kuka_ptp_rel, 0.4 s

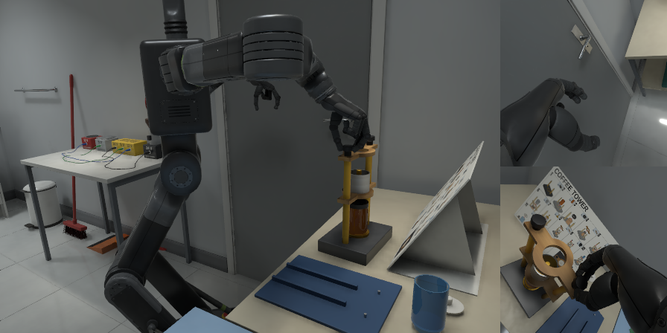R joints 100 65 -103 133 53 -84 93, 401 -265 306, 0 1 -100, 93 -37 0, 19, tips 13 28 124, 24 62 126, 7 62 125, -10 41 57, -21 40 52. L joints -20 63 44 132 66 -89 26, 324 426 345, 0 0 -100, -99 -10 0, 70, tips 15 -4 124, 24 -89 126, 6 -90 126, -10 -40 66, -22 -39 59. Torso joints 379. Base. Camera 42 -1089 503, 12 96 -27, 99 -14 -5

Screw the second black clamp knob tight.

R: PTP_REL {A1 0.53, A2 -9.20, A3 -0.83, A4 -4.93, A5 7.25, A6 -14.02, A7 24.72}
R: GRIP(3.8)
R: SET_thumb({thumb_x 1.1, thumb_y -0.1, thumb_z -0.8})
R: SET_ring({ring_x -0.6, ring_y 2.4, ring_z -1.0})
R: SET_little({little_x -0.7, little_y 1.7, little_z -1.6})
L: GRIP(70.5)
